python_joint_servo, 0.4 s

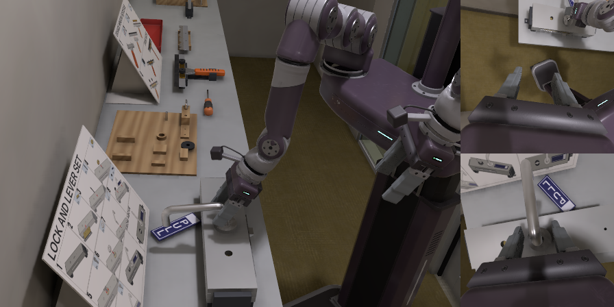R joints -28 71 -15 113 74 -23 156, 498 -54 120, 42 -20 -89, -42 -91 0, 56. L joints 28 -6 23 121 31 44 98, 348 254 381, 22 -29 -93, -53 -84 14, 60. Torso joints 892. Base. Camera 969 685 879, -46 -69 -56, -86 50 8
right.servo_j([-0.481, 1.235, -0.257, 1.971, 1.292, -0.397, 2.728])
right.gripper.move(0.056)
left.servo_j([0.496, -0.109, 0.398, 2.106, 0.539, 0.765, 1.712])
left.gripper.move(0.060)
torso.move(0.892)
base.move(0.000, 0.000, 0.000)

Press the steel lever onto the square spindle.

right.servo_j([-0.480, 1.228, -0.257, 1.981, 1.269, -0.396, 2.754])
right.gripper.move(0.016)
left.servo_j([0.496, -0.109, 0.397, 2.107, 0.539, 0.765, 1.712])
